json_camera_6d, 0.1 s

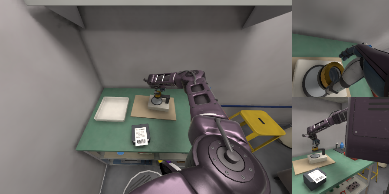R 105 -41 792, 0 68 73, 74 -49 46, 76, tips 12 -6 104, 20 82 106, 5 82 106, -8 34 55, -18 33 50. Base. Head -33 47. Camera 715, 0 -68 -73
{"arm": {"position": [0.105, -0.041, 0.792], "rotation": [-0.676, -0.540, 0.502, 0.737, -0.494, 0.462], "gripper": 0.076, "thumb": [0.012, -0.006, 0.104], "index": [0.020, 0.082, 0.106], "middle": [0.005, 0.082, 0.106], "ring": [-0.008, 0.034, 0.055], "little": [-0.018, 0.033, 0.050]}, "base": [0.000, 0.000, 0.000], "head": [-0.570, 0.821]}

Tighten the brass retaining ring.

{"arm": {"position": [0.102, -0.055, 0.806], "rotation": [-0.709, -0.516, 0.480, 0.705, -0.517, 0.485], "gripper": 0.064, "thumb": [0.013, -0.003, 0.105], "index": [0.020, 0.082, 0.106], "middle": [0.005, 0.083, 0.105], "ring": [-0.008, 0.034, 0.055], "little": [-0.017, 0.033, 0.050]}, "base": [0.000, 0.000, 0.000], "head": [-0.570, 0.821]}
